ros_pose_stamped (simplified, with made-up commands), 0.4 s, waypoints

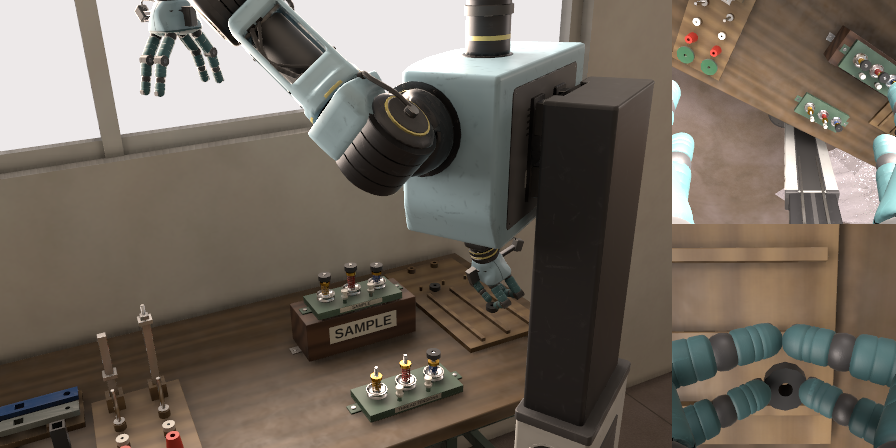R 151 -341 72, -17 -30 -94, -87 50 0, 0, tips 19 -8 107, 19 7 105, -19 16 110, -19 -15 109. L 559 115 606, 0 0 -100, 0 -100 0, 112, tips 19 66 131, 19 -66 131, -19 -66 131, -19 66 131. Base. Camera -323 847 777, 57 -73 -37, -80 -59 -5
right_pose: {position: {x: 0.1508, y: -0.3407, z: 0.0720}, orientation: {x: 0.492, y: -0.853, z: 0.087, w: 0.152}}
right_gripper: {position: 0.0000}
right_thumb: {thumb_x: 0.0186, thumb_y: -0.0083, thumb_z: 0.1066}
right_index: {index_x: 0.0186, index_y: 0.0072, index_z: 0.1053}
right_middle: {middle_x: -0.0186, middle_y: 0.0160, middle_z: 0.1102}
right_ring: {ring_x: -0.0186, ring_y: -0.0152, ring_z: 0.1094}
left_pose: {position: {x: 0.5589, y: 0.1147, z: 0.6062}, orientation: {x: -1.000, y: 0.000, z: 0.001, w: 0.001}}
left_gripper: {position: 0.1117}
left_thumb: {thumb_x: 0.0186, thumb_y: 0.0661, thumb_z: 0.1310}
left_index: {index_x: 0.0186, index_y: -0.0661, index_z: 0.1310}
left_middle: {middle_x: -0.0186, middle_y: -0.0661, middle_z: 0.1310}
left_ring: {ring_x: -0.0186, ring_y: 0.0661, ring_z: 0.1310}
base: {forward: 0.0000, left: 0.0000, turn_left: 0.000}

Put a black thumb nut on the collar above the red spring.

right_pose: {position: {x: 0.1598, y: -0.2908, z: 0.1081}, orientation: {x: 0.493, y: -0.853, z: 0.084, w: 0.149}}
right_thumb: {thumb_x: 0.0186, thumb_y: -0.0080, thumb_z: 0.1060}
right_index: {index_x: 0.0186, index_y: 0.0065, index_z: 0.1047}
right_middle: {middle_x: -0.0186, middle_y: 0.0071, middle_z: 0.1046}
right_ring: {ring_x: -0.0186, ring_y: -0.0066, ring_z: 0.1042}
left_pose: {position: {x: 0.5590, y: 0.1146, z: 0.6062}, orientation: {x: -1.000, y: 0.000, z: 0.001, w: 0.001}}
base: {forward: 0.0001, left: 0.0000, turn_left: 0.000}
